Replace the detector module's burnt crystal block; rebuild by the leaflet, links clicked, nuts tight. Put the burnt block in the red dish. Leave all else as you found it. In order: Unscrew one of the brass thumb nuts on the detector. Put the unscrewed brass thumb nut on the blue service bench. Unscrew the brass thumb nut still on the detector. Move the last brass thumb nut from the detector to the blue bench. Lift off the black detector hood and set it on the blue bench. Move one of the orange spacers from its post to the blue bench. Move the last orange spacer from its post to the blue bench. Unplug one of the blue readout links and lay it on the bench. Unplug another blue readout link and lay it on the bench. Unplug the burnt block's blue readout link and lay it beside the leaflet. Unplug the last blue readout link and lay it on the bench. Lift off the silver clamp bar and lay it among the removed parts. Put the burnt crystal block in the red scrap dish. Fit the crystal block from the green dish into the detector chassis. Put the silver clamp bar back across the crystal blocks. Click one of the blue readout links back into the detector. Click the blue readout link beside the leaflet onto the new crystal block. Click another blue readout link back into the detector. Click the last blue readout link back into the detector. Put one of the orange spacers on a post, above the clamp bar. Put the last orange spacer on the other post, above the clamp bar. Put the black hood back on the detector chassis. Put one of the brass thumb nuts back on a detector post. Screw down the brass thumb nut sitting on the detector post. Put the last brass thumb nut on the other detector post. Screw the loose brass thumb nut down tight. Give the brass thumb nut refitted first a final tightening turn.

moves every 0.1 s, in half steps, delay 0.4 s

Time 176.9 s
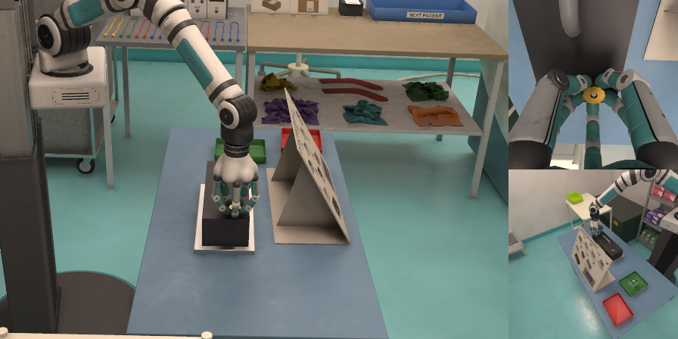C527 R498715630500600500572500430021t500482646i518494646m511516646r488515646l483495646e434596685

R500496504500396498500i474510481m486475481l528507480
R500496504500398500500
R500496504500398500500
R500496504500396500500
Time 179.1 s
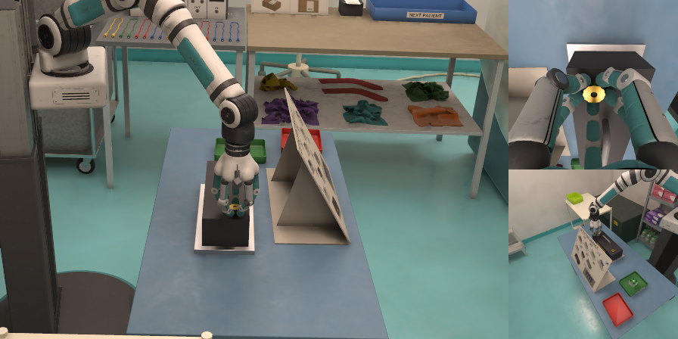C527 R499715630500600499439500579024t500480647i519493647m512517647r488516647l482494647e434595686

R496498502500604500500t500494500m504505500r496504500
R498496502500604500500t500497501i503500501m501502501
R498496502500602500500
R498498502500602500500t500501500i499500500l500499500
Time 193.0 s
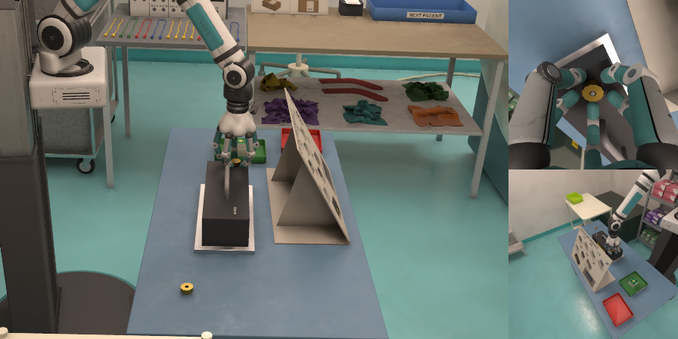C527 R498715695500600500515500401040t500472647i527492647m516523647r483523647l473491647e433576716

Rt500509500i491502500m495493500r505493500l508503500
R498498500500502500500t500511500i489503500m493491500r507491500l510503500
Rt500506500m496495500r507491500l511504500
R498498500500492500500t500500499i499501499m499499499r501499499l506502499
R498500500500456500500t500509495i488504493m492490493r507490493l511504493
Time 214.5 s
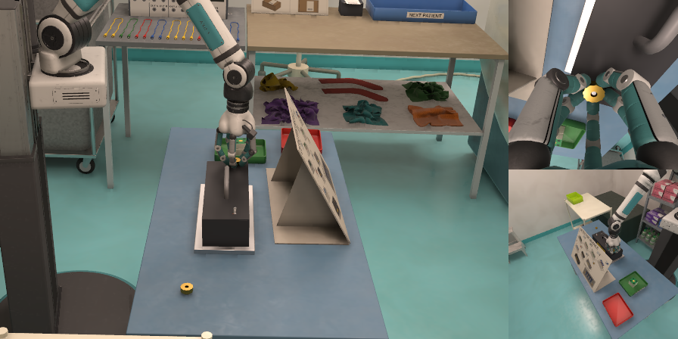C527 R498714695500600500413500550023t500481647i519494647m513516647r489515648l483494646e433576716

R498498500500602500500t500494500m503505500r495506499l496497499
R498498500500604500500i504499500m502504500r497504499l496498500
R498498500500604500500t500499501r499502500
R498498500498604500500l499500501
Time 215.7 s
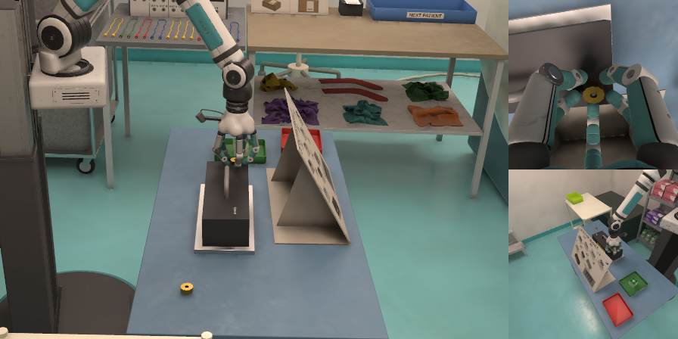C527 R497714695499600500587500550036t500474647i525492646m516521646r484521646l475492647e433576716

R498500500500600500500
R498498500500600500500
R498498500500600500500
R498498500500600500500
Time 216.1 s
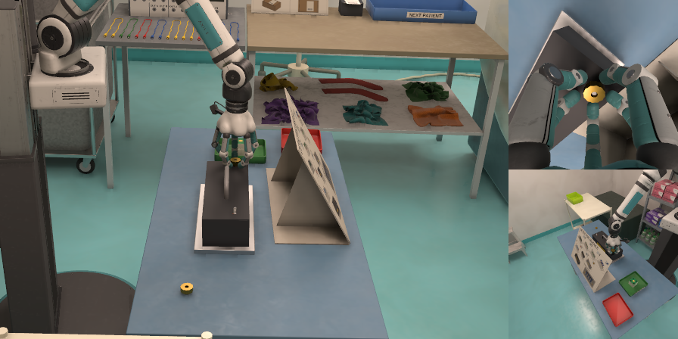C527 R497714695500600500594500466036t500474647i525492646m515521646r484521646l475492647e433575716

R498498500500586500500
R498498500500548498500
hold
R498498500500502500500
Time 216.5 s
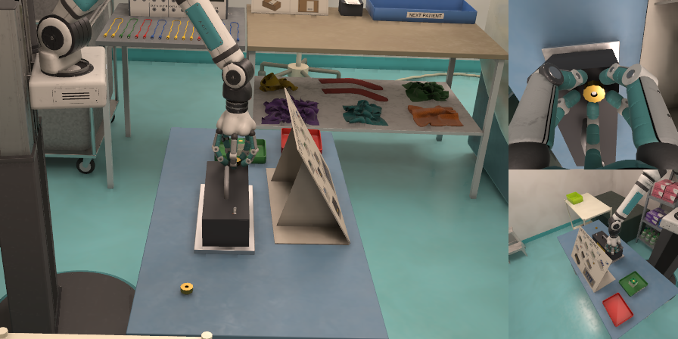C527 R497714695500600500544500410036t500474647i525492646m515521646r484521646l475492647e433575716

hold
hold
Rt500502500i498500500m499499500r501499500l502501500
Rt500506500i495501500m497496500r503496500l506502500
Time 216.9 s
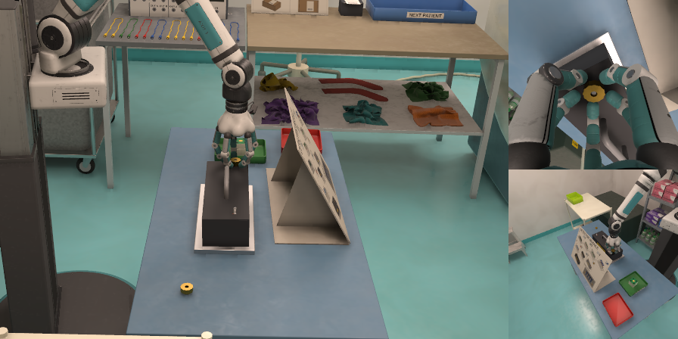C527 R497714695500600500514500401036t500474647i525492646m515521646r484521646l475492647e433575716

Rt500509500i492503500m495493500r505493500l509503500
Rt500511500i490504500m494491500r507491500l511504500
Rt500501500i495502500m498496500r503496500l506502500
R496500500500492500500t500503498i498501499r501499499l503501498
R496502498500456500500t500511494i487504492m492488492r508490492l514504491
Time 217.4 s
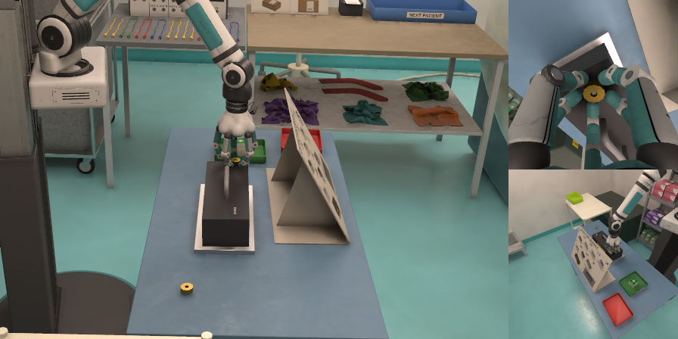C527 R497714695500600500514500401030t500478647i523492646m514519646r486519647l478493647e433575716

R498500500500420500500t500519489i476507484m486479484r514481485l523507484
R498498500500404500500t500523486i470509479m482474478r517477480l529510479
R498498500500400500500m483474479l528509480
R498496500500400500500m484474480r517478481
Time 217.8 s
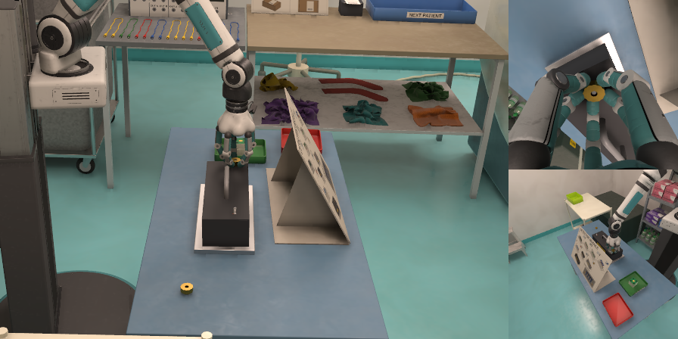C527 R497714695500600500521500402024t500480647i520494648m512517648r488516647l482494648e433575716

R498496500500400500500i472508481m485474480r517478482
R498496500500400500500
R498496500500400500500
R496496502500400500500
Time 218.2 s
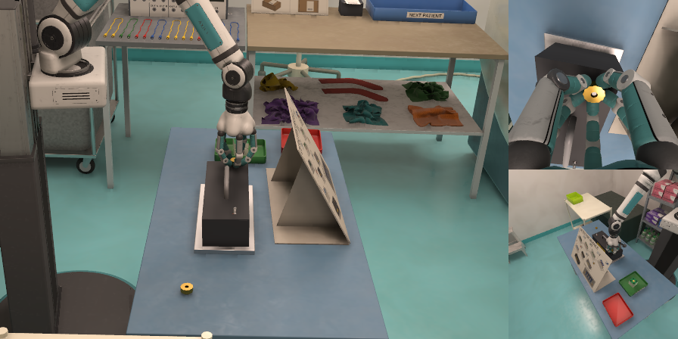C527 R497715695500600500575500434021t500482647i518495646m510517646r489514646l483495646e433575716

R496496502500400500500
R496496502500400500500
R496496502500400500500
R496496502500400500500m486473480r518478481l528507480
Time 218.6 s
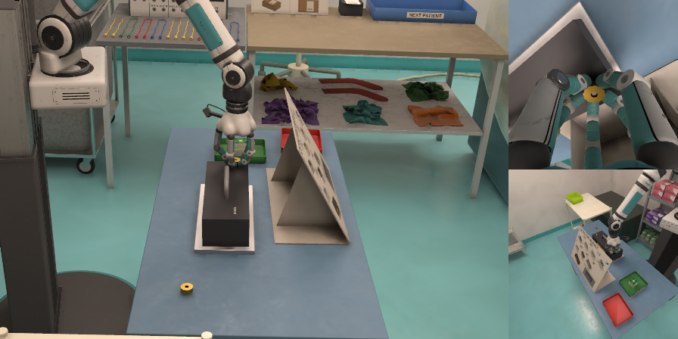C527 R497714695500600500599500514021t500482647i518495646m510517646r489514646l483495646e433575716

R496496502500398500500
R494496502500396500500
R494496500500394500500
R494496500500396500500
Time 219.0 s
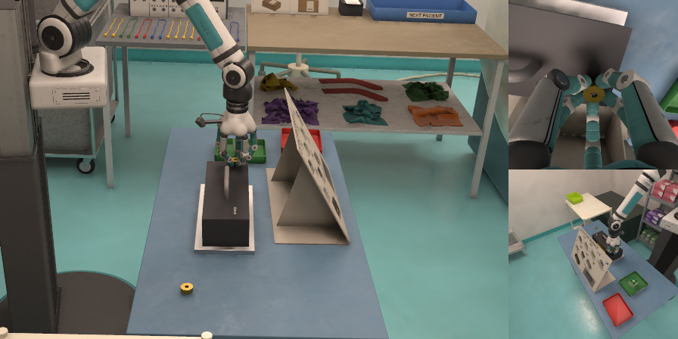C527 R497714695500600500561500579021t500482647i518494646m510517646r489514646l483495646e433575716

R494496500500398500500
R494496500500398500500
R494496500500400500500
R494496500500414500500
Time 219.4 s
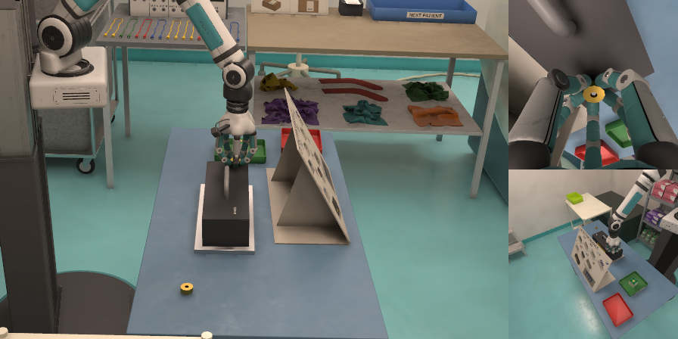C527 R498714695500600500495500600021t500482647i518494646m511516646r489515646l483495646e433575716

R494492500500452500500i473511481r516478482l529506480
R496490498500484500500
R496492498
hold
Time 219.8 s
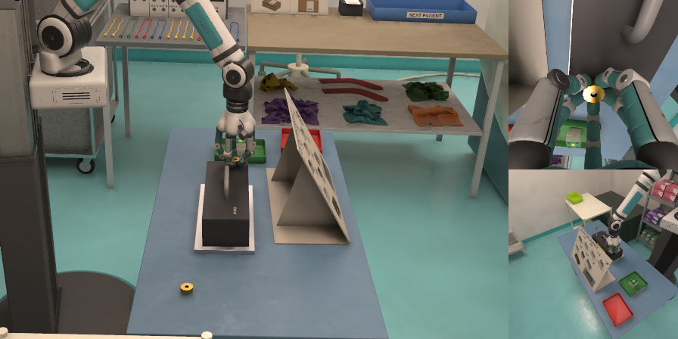C527 R498714695500600500427500568021t500482647i518493646m511516646r490515646l483496646e433575716

hold
R496478500l529505481
R496456498500504500500t500518490i478510485m488479485r512482487l524503485
R494428496500508500500t500514492i482509489m490482488r509486491l520501489
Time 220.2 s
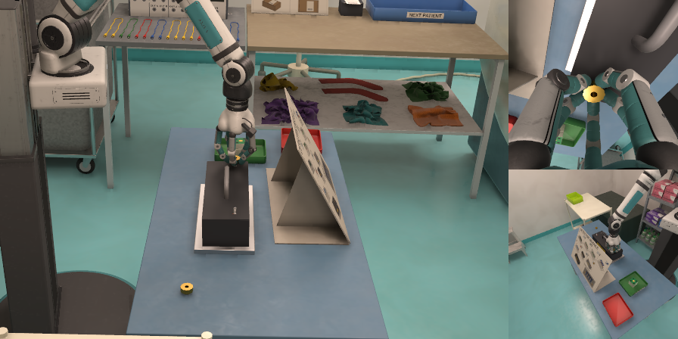C527 R497713695500600500413500550021t500482647i518493646m511516646r490515646l483495646e432575716

R494408490500514502500t500512494i485508491m492484490r507488493l517500491
R487408468500524502500t500511495i487507493m494486492r506490495l514500493
R479420444500532500500t500510495i488506493m495487493r505492495l512501494
R469444423500536500500t500509496i489505494m495488494r505494497l511501495
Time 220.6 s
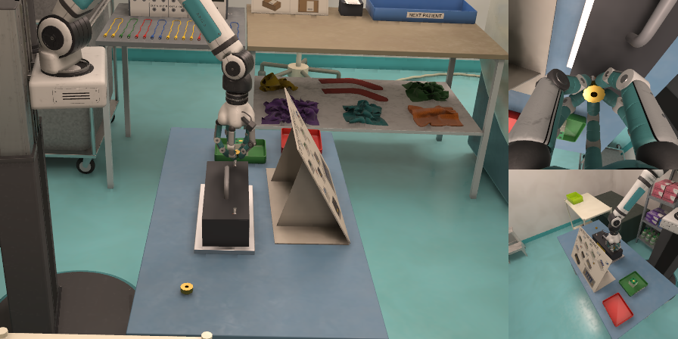C527 R497708695500600500414500550021t500482647i518493646m511516646r490515646l483495646e429572717

R464466409500540500500m496489494l510501495
R462484401500542502500t500509496i490504495r505495497
R462494399498544502500t500508496m496490495r504495497l509501496
R460502401498546500500i491504495
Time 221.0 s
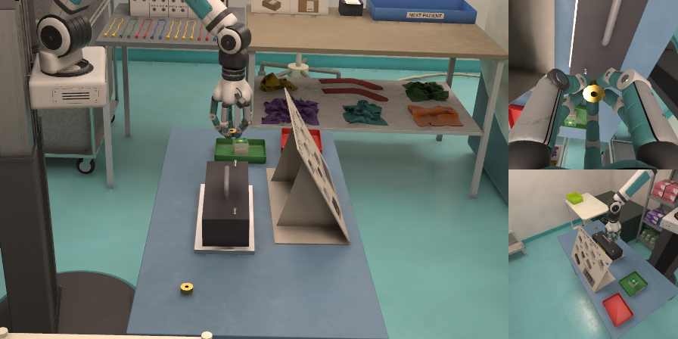C527 R494688686500600500426500567022t500481647i519494647m512516647r488514646l483493647e419565718

R460506403500548500500m497490495r504495497
R460512403500548500500l509501496
R460520403498548500500r504496497
R462528405498548500500l508501496
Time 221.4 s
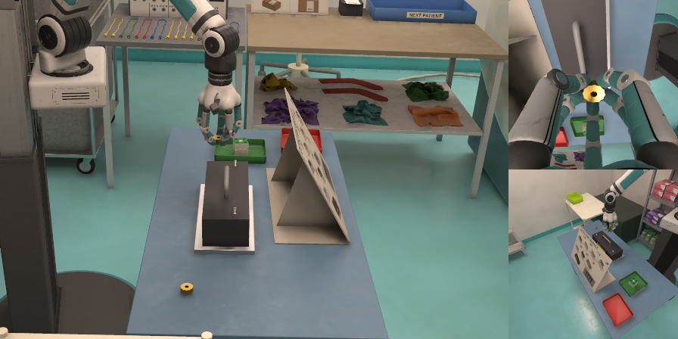C527 R486685664500600500452500588023t500481647i519494647m512516647r488515646l483494647e415565711

R464536409498548500500
R465548415498546500500m496491495
R467558421498546500500
R471570430498544500500
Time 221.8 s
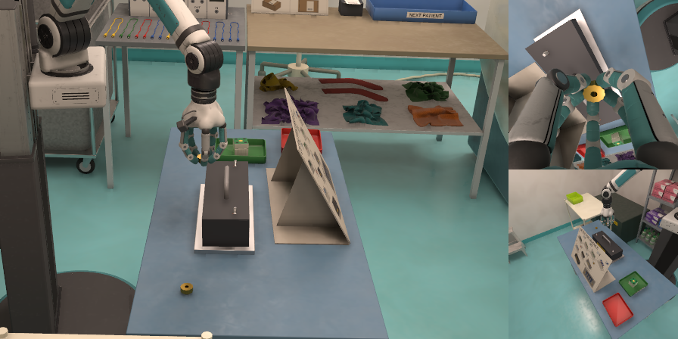C527 R477689642500600501488499599023t500481647i519494647m512516647r489515646l483494647e415569700

R475578440498542500500
R481588454498540500500
R485596466498538500500
R490598480498534500500
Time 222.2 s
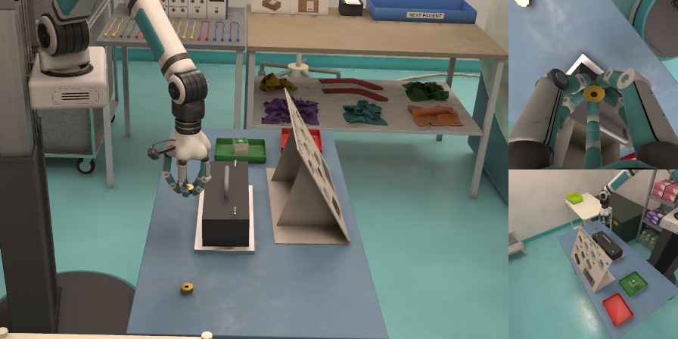C527 R470701623500600501524499597023t500481647i519494647m512517647r489515646l483494647e416578688

R494592490498528500500
R496576498498516500500
R498556500500506498500
R498534502500502498500
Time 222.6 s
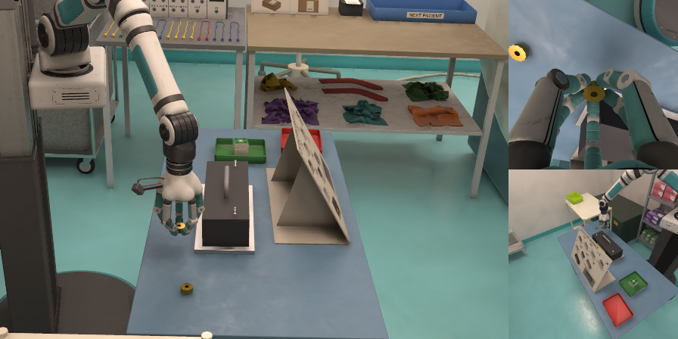C527 R466722613499600501552500585023t500481647i519494647m512517646r489515646l482494647e420591676

R498518502
hold
hold
Rt500503498i496502498m498495498r502498499l504500498
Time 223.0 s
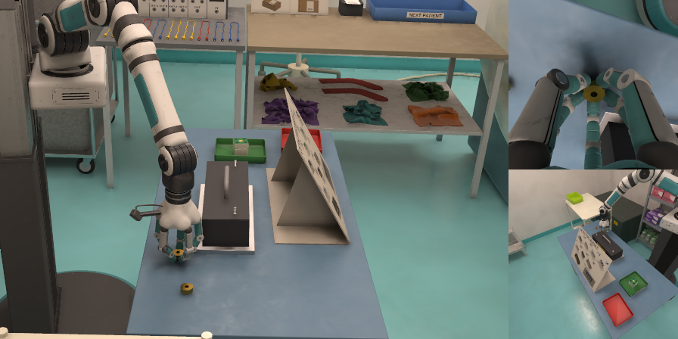C527 R466738612500600501561499579023t500481647i519494647m512517646r489515646l482494647e423603670

R500504504t500499500i500500501m500500501r500499500l501500500
Ri501500500m501500500r500501500l499500500
Rm501501500r499501500
Rt500499500i501500500r499501500l499499500
R498502504i501500500m501501500r499501500l498499500
R498486504t500494500i505498500m503504500r497504500l494498500
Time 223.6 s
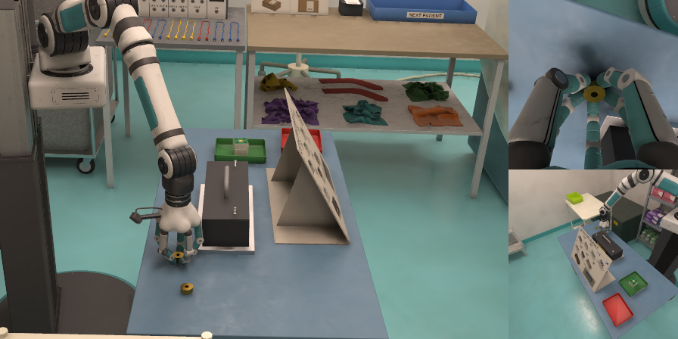C527 R466739612500600500561500579025t500480647i520494647m512517647r489516646l482494647e423604670

R498462504500502500500t500490500i509497500m506507500r496506500l490496500
R500428506500510500500t500493500i506498500m504505500l493497500
R504404512500520500500t500497500i503499500m502502500r498503500
R510396524500530500500m499499500l499500500
R517400538500534500500t500501500i499500500m499499500
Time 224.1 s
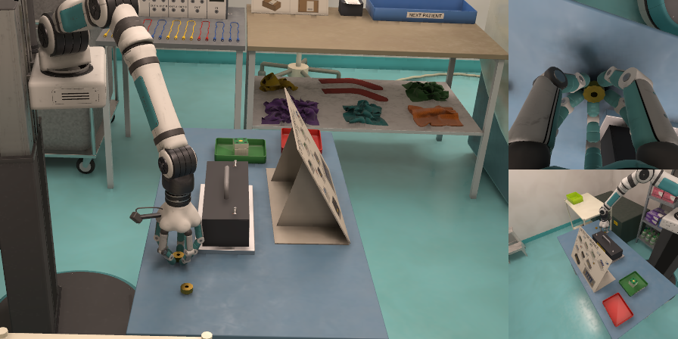C527 R466738612500600500561500579029t500478647i522493647m514519647r487518646l480494647e423603670

R525410554502536498500
R531420565502538498500
R537436575502540500500
R541450585502540500500
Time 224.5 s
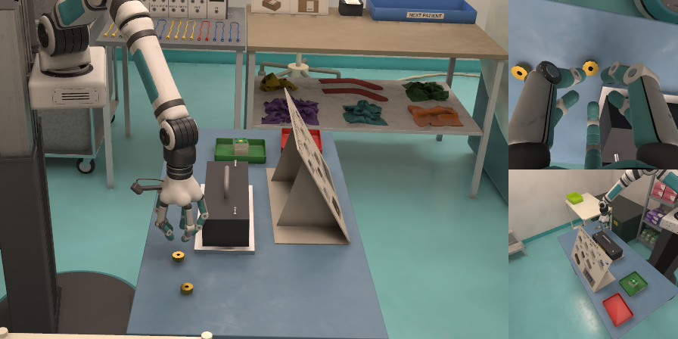C527 R467719615500600500572500569041t500471647i527491647m517523647r484522646l473491647e420591677

R546462591502538500500
R546472593500538500500
R546482595500536498500
R546490593502532498500
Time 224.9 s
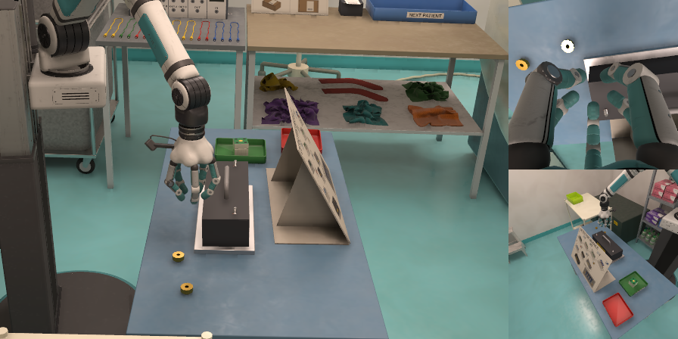C527 R474702628501600500589499545040t500472647i527491647m517523647r484522646l473491647e418578689

R537504579502528500500
R529514560502520500500
R515522534502510498500
R502524510
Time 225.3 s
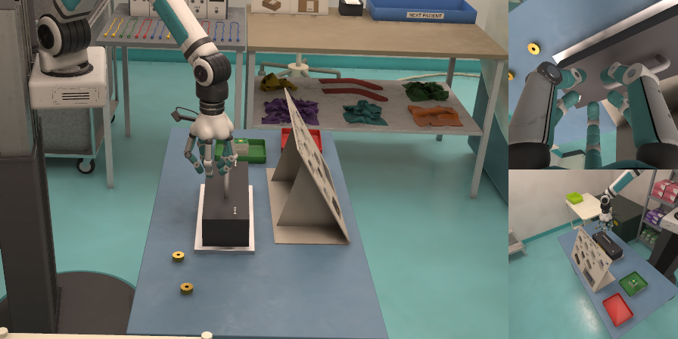C527 R483696646501600499598499521040t500472647i527491647m517523647r484522646l473491647e420572700

R496514500
hold
R498498500
hold
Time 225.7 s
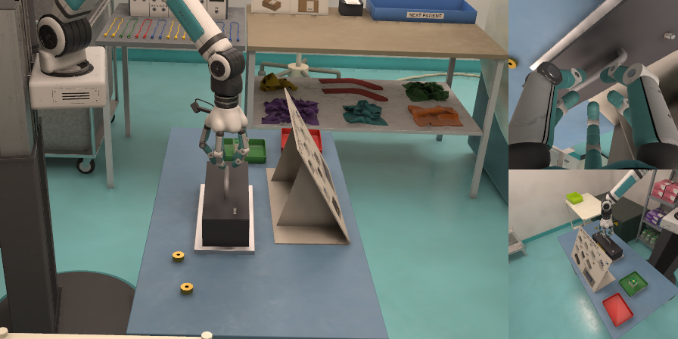C527 R492698662501600500600499503040t500472647i527491647m517523647r484522646l473491647e423572705

Ri501500500
Rt500491503i512496504m505507503r494507503l488496504
Rt500471506i542486505m517523506r483523506l462488505
Rt500455503i565479495m529540503r471540503l439480497
Rt500450497i564479485m530542497r470542497l433478484
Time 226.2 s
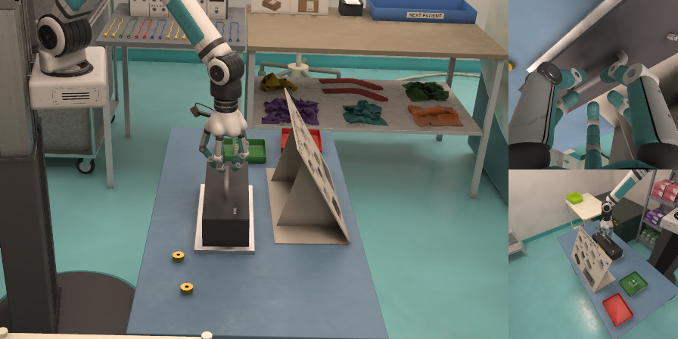C527 R492701662502600500600498502040t500472647i527491647m517523647r484522646l473491647e424573704

Rt500464494i548484478m522530494r478530494l454485483
Rt500481495
Ri514495489l488496491
Rl490497492
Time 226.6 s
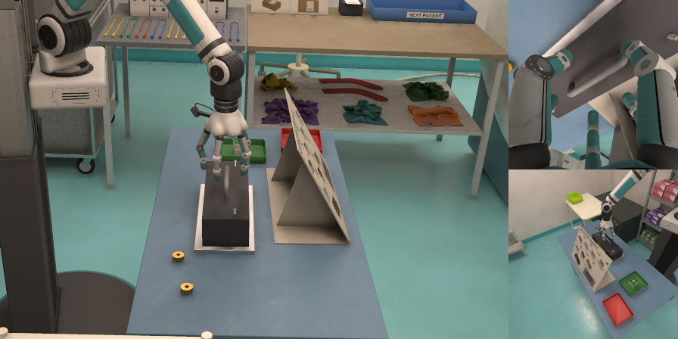C527 R492701662502600500600498502109t500437652i574476651m537550653r463550653l429477651e424573704

Rt500504500i503499498m499499498r502498499
Rt500517503i501500500m492490503r509488503
Rt500540507m485480506r515480506
Rt500539505m485480505r515480504
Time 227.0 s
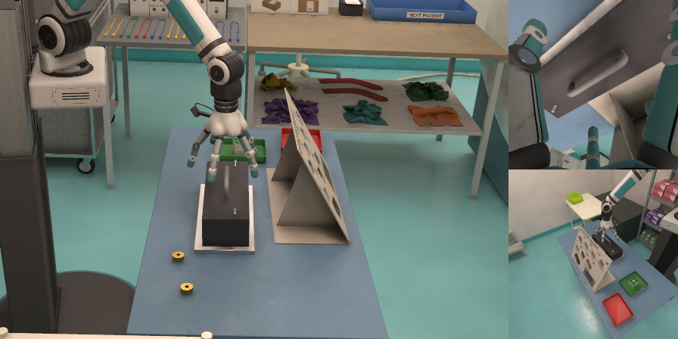C527 R492701662502600500600498502158t500410647i610464631m553572647r447572647l393465634e424573704

Rt500536500m485480503r515480502
Rt500522497m485480500r515480500
Rt500515496m486480499r514480498
Rt500510496m486480497r514480496
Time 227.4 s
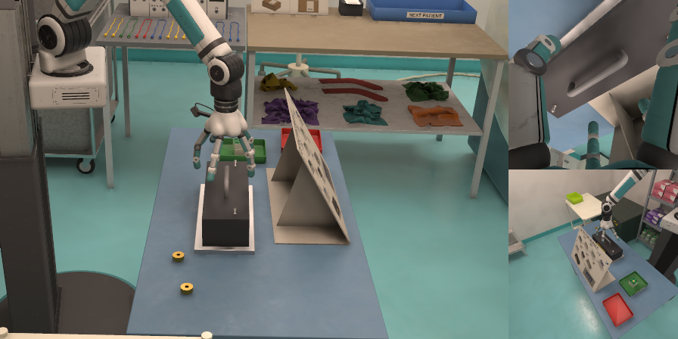C527 R492701662502600500600498502124t500437652i612463630m543560651r457559651l387464629e424573704

Rm490485496r510485496
Rt500503498m493490496r506491497
hold
Rm498498498
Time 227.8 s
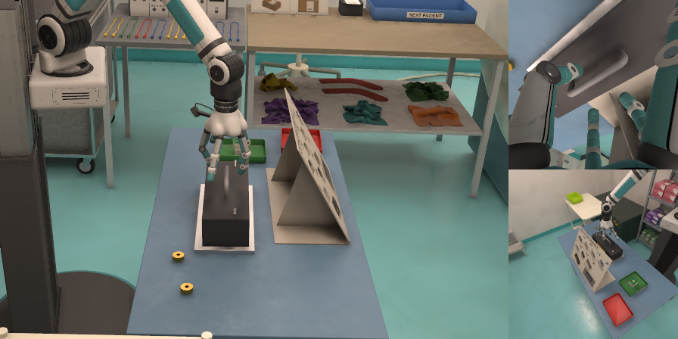C527 R492701662502600500600498502064t500467649i612463630m526536652r475535651l387464629e424573704

hold
R498500502t500502500i501500499m498498500r502498500
R498512502t500503499m498497499r502497499
R498528502t500511495i499501501m494492496r506492496l502501502
R498540502t500502499i501500498m499498499r501498499l500499500
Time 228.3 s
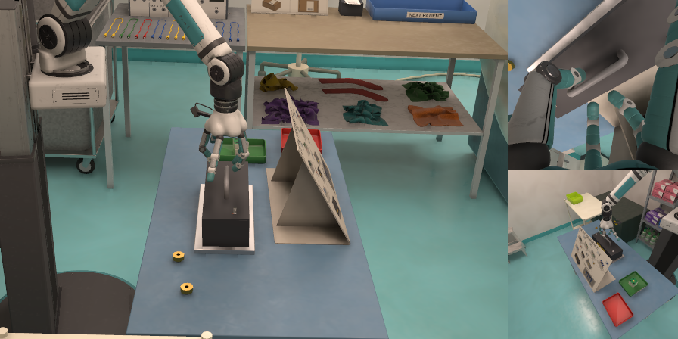C527 R492701662502600500600498502041t500471647i612463630m517523647r483523647l387464629e424573704

R498546502t500499501i503499497m501501501r499501501
R498538500l499500499
R496524500r499502501
R496510500
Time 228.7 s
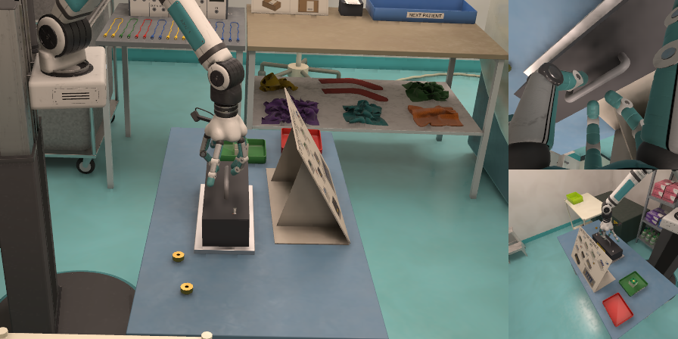C527 R492705663502600500600498502029t500478644i610464632m513518645r486518645l388464630e426574703

Rl498499498
hold
R498498502l498499498
hold
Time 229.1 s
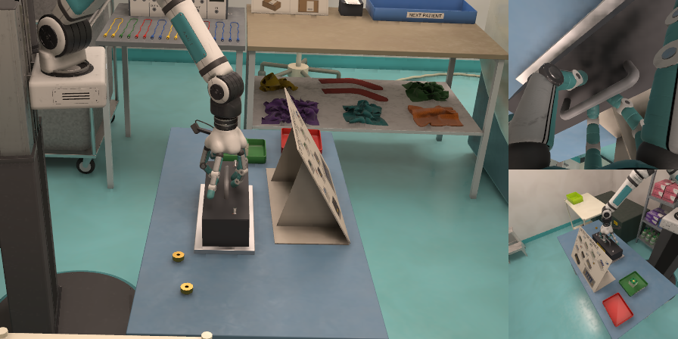C527 R492713663502600500600498502035t500475646i611464631m515521646r485521647l388464631e429578701

hold
Rt500503500i501499499m498498500r502498500
Rt500504500m497496500r503496500
Rt500504500
Rt500504500i501500499m497496500r503496500
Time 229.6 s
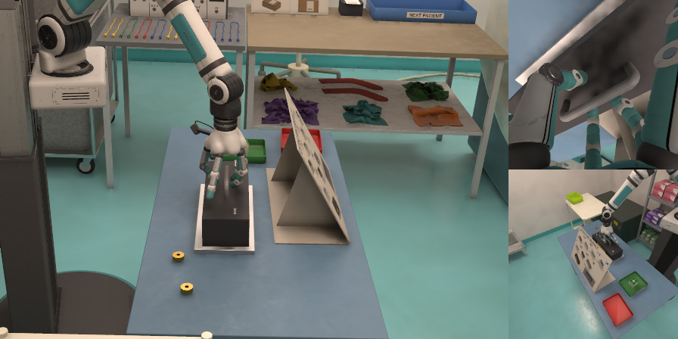C527 R492713663502600500600498502035t500475646i612464630m515521647r485521647l387463629e429578701

Rt500504500m497496500r503496500
Rt500504500m497496500r503496500
Rt500504500m497496500r503496500
Rt500504500m497495500r503495500
Rt500504500m497495500r503495500
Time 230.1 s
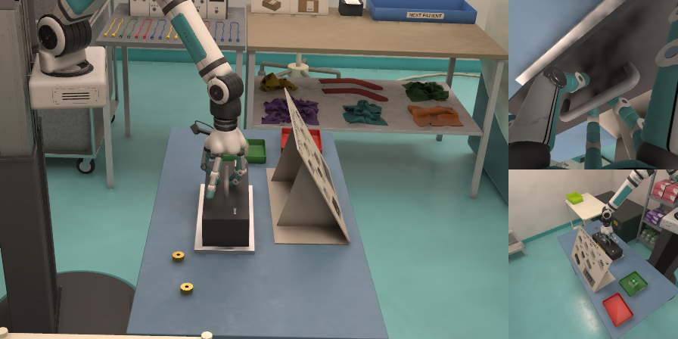C527 R492713663502600500600498502027t500478646i612463630m513518647r487517647l387463629e429578701

Rt500505500m497495499r503495499
Rt500505500m496495499r504495499
Rt500505500m496496499r504496499
Rt500505500m496496501r504496501
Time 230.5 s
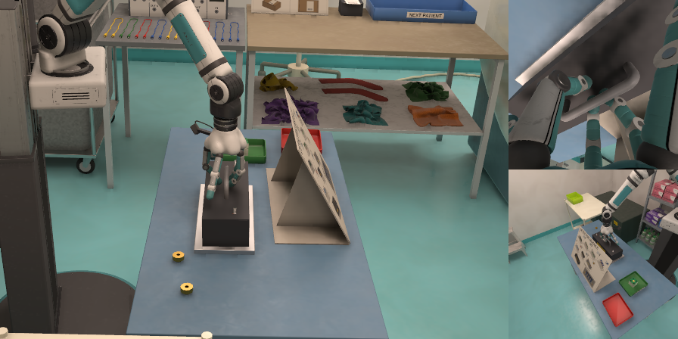C527 R492713663502600500600498502015t500484646i611464631m509513647r491513647l387463629e429578701

R498496500t500505500m495495502r505495502
R498480500
R498458500t500507495i501500499m493492492r507492492l502501501
R496432502t500518487i498501502m486482482r514482482l504501504
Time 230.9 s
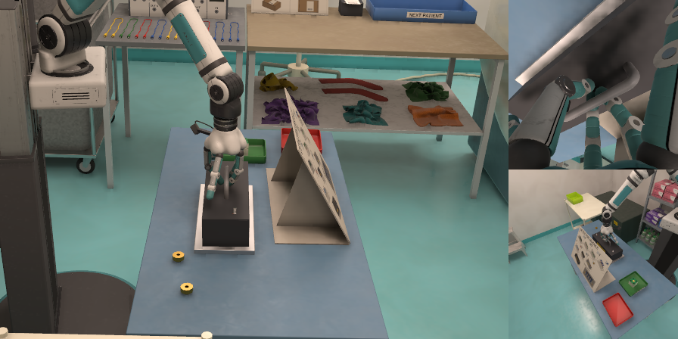C527 R492713663502600500600498502005t500489647i611464631m507508647r493508647l387463629e429578701

R496410502t500529475i496501504m481475472r519476472l506502505
R498398500t500528475i494502505m480476473r520476473l506502505
R500404500i493502506m481476475r520476475l508503506
R500436500t500526478i494502505l505502504
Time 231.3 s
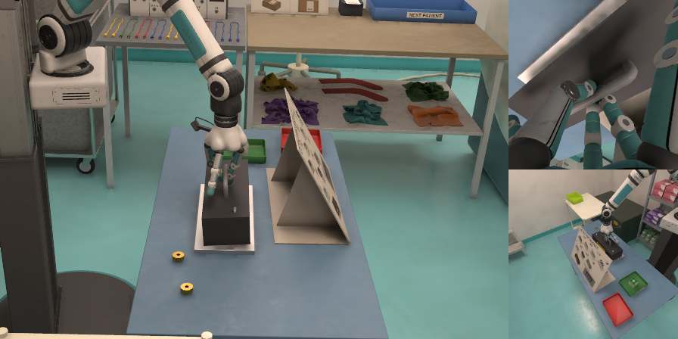C527 R492709663502600500600498502001t500493647i611464631m506507651r494506651l387463629e428577702

R498468504i495502504
R492472516
R485462532l499500499
R475468558
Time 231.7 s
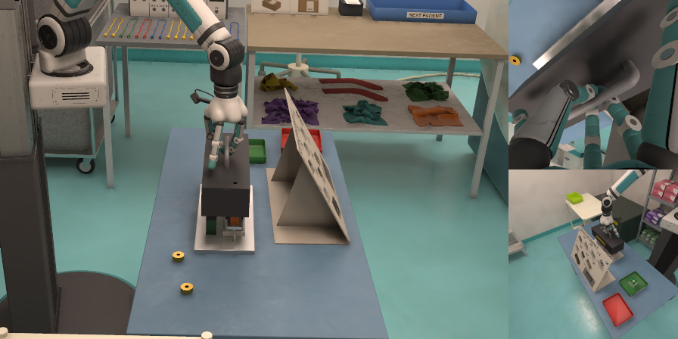C527 R492689663503600500600497502000t500497643i605466636m505505647r494505647l398467638e419568707

R467484581
R463494589l498499498
R463496589500500502500i499500500
R465496589
